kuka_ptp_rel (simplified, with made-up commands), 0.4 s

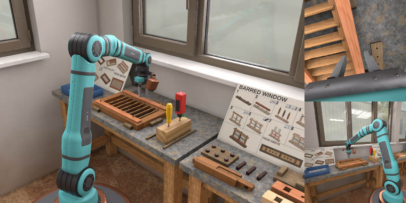R joints 16 11 104 0 65 110, 715 -182 80, 0 0 -100, 81 -58 0, 49. Camera -942 -546 797, 90 17 -41, 18 -98 -1

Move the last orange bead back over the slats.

PTP_REL {A1 0.04, A2 0.94, A3 1.37, A4 0.02, A5 -2.27, A6 -0.05}
GRIP(46.7)
